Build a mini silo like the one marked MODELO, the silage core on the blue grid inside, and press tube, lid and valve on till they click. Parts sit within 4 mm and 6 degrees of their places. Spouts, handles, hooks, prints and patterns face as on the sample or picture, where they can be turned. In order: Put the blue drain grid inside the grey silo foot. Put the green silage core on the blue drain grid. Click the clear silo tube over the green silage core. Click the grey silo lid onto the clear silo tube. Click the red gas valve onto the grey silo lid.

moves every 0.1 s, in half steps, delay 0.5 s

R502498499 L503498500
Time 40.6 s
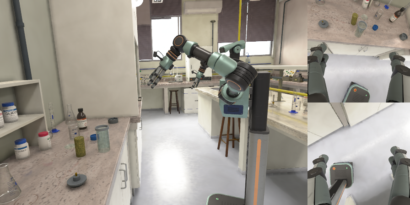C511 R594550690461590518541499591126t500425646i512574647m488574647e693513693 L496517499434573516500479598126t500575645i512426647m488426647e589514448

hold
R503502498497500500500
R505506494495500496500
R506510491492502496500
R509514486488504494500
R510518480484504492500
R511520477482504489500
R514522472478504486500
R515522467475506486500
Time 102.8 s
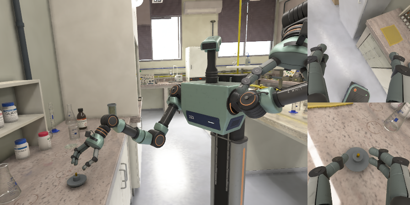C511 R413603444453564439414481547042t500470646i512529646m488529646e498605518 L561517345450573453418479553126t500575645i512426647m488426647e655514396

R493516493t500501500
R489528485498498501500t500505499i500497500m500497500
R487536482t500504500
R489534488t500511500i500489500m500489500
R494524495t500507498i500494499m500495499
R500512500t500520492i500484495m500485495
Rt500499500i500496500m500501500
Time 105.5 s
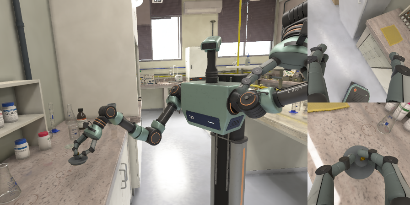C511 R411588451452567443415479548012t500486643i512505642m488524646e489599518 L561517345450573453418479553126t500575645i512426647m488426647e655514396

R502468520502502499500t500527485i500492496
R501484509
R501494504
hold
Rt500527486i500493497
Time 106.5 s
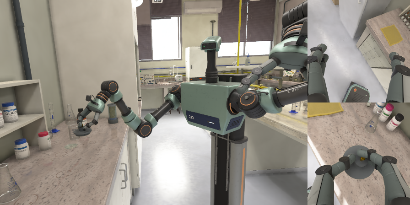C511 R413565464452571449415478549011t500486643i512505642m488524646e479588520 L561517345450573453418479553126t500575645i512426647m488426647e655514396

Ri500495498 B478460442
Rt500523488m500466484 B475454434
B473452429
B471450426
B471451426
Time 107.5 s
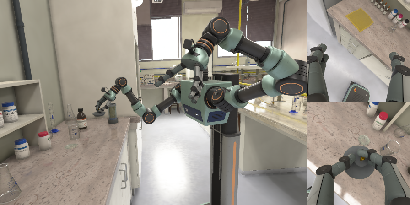C511 R410565569437571469438478575012t500485643i512505642m488524646e492588598 L506517405437573474442479579126t500575645i512426647m488426647e612514419

B496492487
B500492489
B502483476
B503469459
B502460448
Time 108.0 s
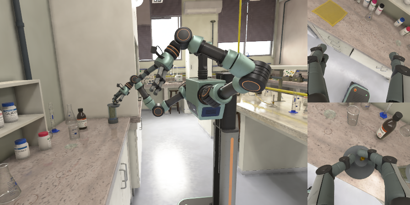C511 R423565620432571480452478585012t500485644i512505643m488524647e508588633 L489516442433573485457479588126t500575645i512426647m488426647e595514436

R506504528498500501500 B502461450
B502469460
B501484479
hold
R498490474
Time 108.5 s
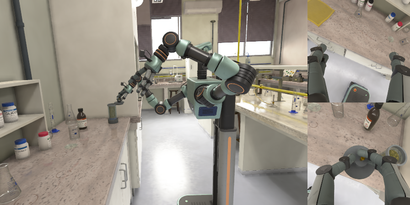C511 R428565649430571489463477590012t500485644i512505643m488524647e515588655 L474518464432573494468478592126t500575645i512426647m488426647e580513449

hold
hold
hold
hold
hold
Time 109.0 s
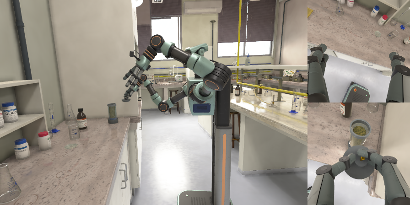C511 R435565670429570494469477592012t500485644i512505643m488524647e521588668 L466517482432573498474478594126t500575645i512426647m488426647e569515458

Rt500521490i500497499m500466484
hold
hold
R495498504
R484494502
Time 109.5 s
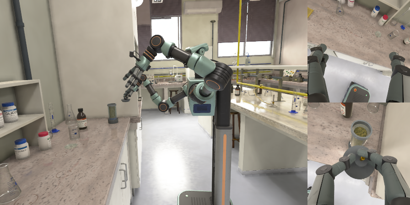C511 R434565671429571494470477593012t500485644i512505643m488524647e521588668 L466517484432573498475479594126t500575645i512426647m488426647e570514458

R465490496
R444488491
R424492491
R413498489
R414504491500502500500
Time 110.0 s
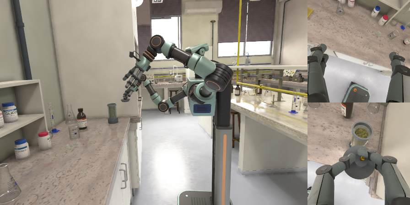C511 R433565670430571494469477592012t500485644i512506643m488524646e520587667 L466517483432573498475479594126t500575645i512426647m488426647e570514458

R425510492
R445510496
R466508495
R484502499t500520491
hold
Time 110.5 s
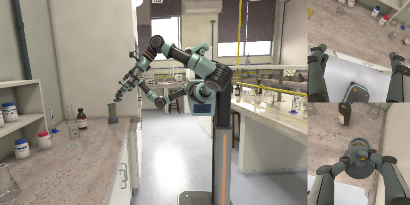C511 R412564667430571494469478593012t500485644i512506643m488524646e512575662 L466517483432573498474479594126t500575645i512426647m488426647e570514458

hold
hold
Ri500499499m500467484
hold
R502502503
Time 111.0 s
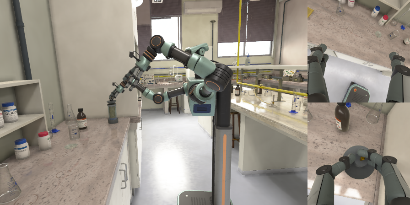C511 R403566666430571495470477593012t500485644i512506643m488523646e510569660 L466517483432573498475479594126t500575645i512426647m488426647e570514458

R502508506497500500500
R502510506
R502506503
R503506500498500501500
R503508500
R503512500
R504514502
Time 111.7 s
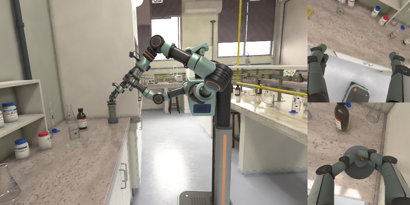C511 R403568667430571494470478593013t500485644i512506643m488523646e510569661 L466517483432573498475479594126t500575645i512426647m488426647e570514458

R504514502
hold
hold
hold
R503510500
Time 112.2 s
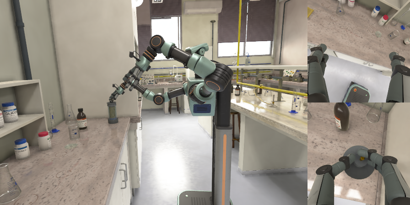C511 R403570667429570494470479593012t500485644i512506643m488523646e511571661 L466517483432573498475479594126t500575645i512426647m488426647e570514458

R503522500
R503532500
R501544502
R501548502t500523487i500490495m500473491
R501548502t500524486i500489494m500471490
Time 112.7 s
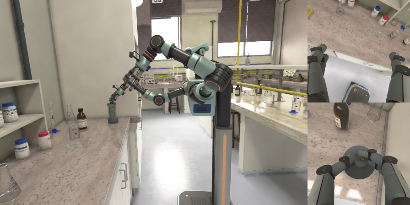C511 R403572667430571494470479593013t500485644i512506643m488523646e511573661 L466517483432573498474479594126t500575645i512426647m488426647e570514458

R500548503t500525485i500486493m500468489
R501544504t500526485i500485492m500466488
R501532504t500526484i500484491m500465487
R501516504
R501504504i500485492
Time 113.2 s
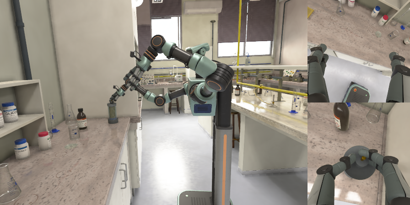C511 R403573666427568494471477593012t500488643i512508643m488526646e512575661 L467517482432573498475478594126t500575645i512426647m488426647e570514458

R501494504i500486493
R502490503
R502488503
R504488502
Rt500527483i500489495m500465487
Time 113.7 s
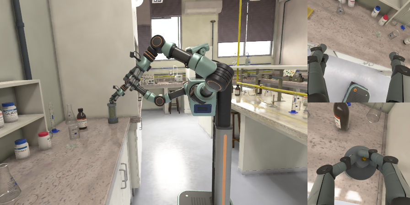C511 R403573666429570494471478593011t500488642i512506642m488526646e511573661 L466517483432573498475479594126t500575645i512426647m488426647e570513458

hold
hold
R506492501t500525485i500491495m500468488
R504496502t500512495i500496498m500485496
R504496502t500499500i500501500m500500499
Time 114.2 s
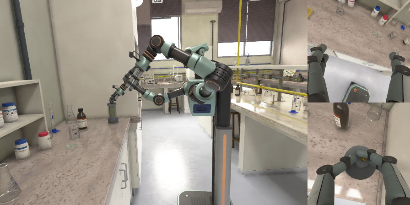C511 R403572667430571494470479593010t500488642i512504641m488526646e511572661 L466517483432573498475479594126t500575645i512426647m488426647e570514458

Rt500498500i500502500m500502500
Rt500498500i500503500m500503500
Rt500498499i500504500m500503500
Rt500492501i500515503m500504500
Rt500490502i500520504m500501500
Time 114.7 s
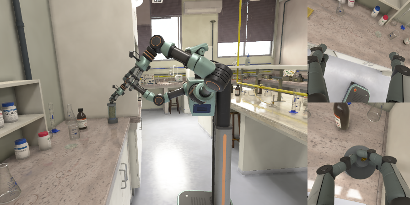C511 R403572667430571493470479593011t500487643i512505642m488527647e511572661 L466517483432573498474479594126t500575645i512426647m488426647e570514458

Rt500489502i500521504m500498500
Rt500494501i500510502m500495500
Rt500498501i500502501
Ri500498500
Rt500501500
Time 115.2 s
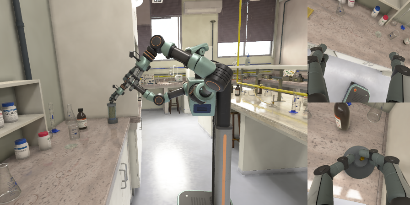C511 R403572667430571494470479593030t500478644i512518645m488531647e511572661 L466517483432573498475479594126t500575645i512426647m488426647e570514458

hold
hold
R512490503
R524482505m500499500
R544482510498504501500t500504499i500497499m500497499
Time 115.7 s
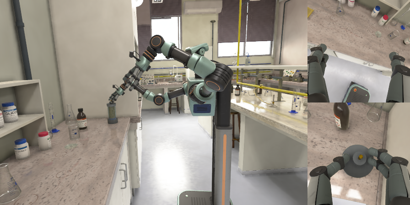C511 R403572667430571494470479593037t500473645i512526646m488526647e511572661 L466517483432573498475479594126t500575645i512426647m488426647e570514458

R562494517497508502500t500500501i500500501m500499500
R578520525495516504500t500504499i500497499m500496499
R584542531492522506500t500499500i500500501m500501500
R588554533492524506500t500499500m500501500
R586554534492524506500
R588556533492524506500
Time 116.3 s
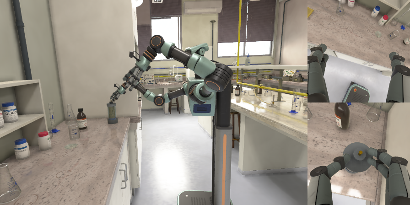C511 R409569668429570494472479594033t500475645i512525646m488525646e514578662 L466517483432573498474479594126t500575645i512426647m488426647e570514458

R588556533492524506500
R586554534492524506500i500500499
R586554534490524507500
R583552536490524507500
R581552543491524504500
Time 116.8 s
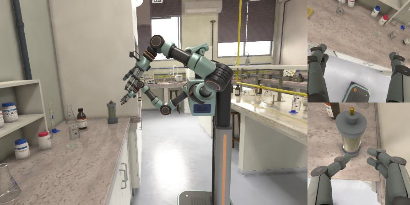C511 R434583677425566506495485599034t500474645i512525647m488525646e532602667 L466517483432573498475479594126t500575645i512426647m488426647e570514458

R575552552492522503500
R570552563494520505500
R558542574495518504500
R549540585494516502500
R535534593496512501500
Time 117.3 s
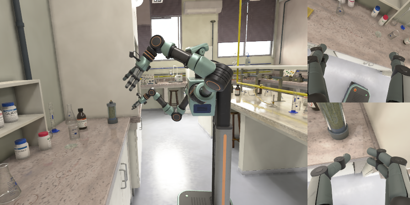C511 R454596685423562517516493599034t500474645i512525646m488525646e559615678 L466517483432573498475479594126t500575645i512426647m488426647e570514458

R523528600497510500500
R511520603497508500500
R504514604
R499512604499502498500
R499512607500502497500
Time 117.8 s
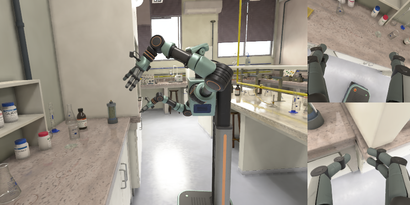C511 R470608704425561526532499595034t500474645i512525646m488525646e587600708 L466517483432573498475479594126t500575645i512426647m488426647e570514458

R499512607500504497500
R497512606
R494510601500498500500
R495508592501494504500
R494504564503486510500
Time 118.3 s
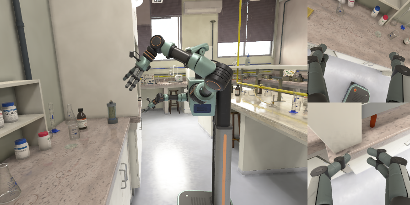C511 R471614735427563529537500593034t500474645i512525646m488525646e593576724 L466517483432573498475479594126t500575645i512426647m488426647e570514458

R491498536503476515500
R491492504504472519500
R491488481505470521500
R494488467504470519500
R495486462504472519500
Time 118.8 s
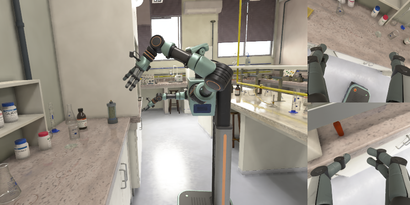C511 R469617759426562527535501594034t500474645i512525646m488525646e590576724 L466517483432573498475479594126t500575645i512426647m488426647e570514458

R495488466503478515500
R495490476503484510500
R498494487502490506500
hold
hold
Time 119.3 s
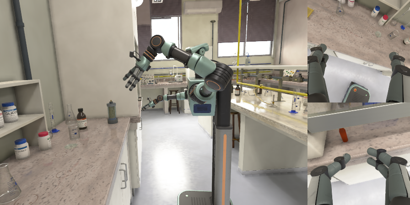C511 R466614757412547507509502600034t500474645i512525646m488525646e592575725 L466517483432573498475479594126t500575645i512426647m488426647e570514458

hold
hold
hold
R502498496
hold
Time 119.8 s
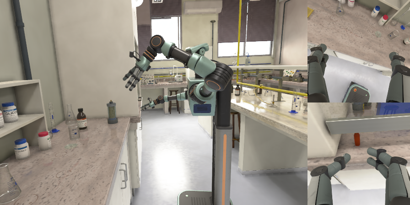C511 R465613752409541499499500600034t500474645i512525646m488525646e592576724 L466517483432573498474479594126t500575645i512426647m488426647e570514458

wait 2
R497498502500498503500
R490500503499496506500
R478504504498492511500
R468508503499488516500
R462508503500486517500
R461506501501490514500
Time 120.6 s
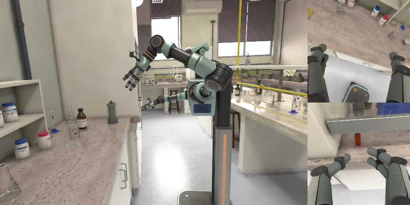C511 R465613752409541499499500600034t500474645i512525646m488525646e591576724 L466517483432573498475479594126t500575645i512426647m488426647e570514458

R463504497499494508500
R466502495500498503500t500503500i500497500m500497500
R466500495t500507498i500495499m500495499
R469500495t500502500i500498500m500498500
R478498496500500500500t500509501i500491501m500491501
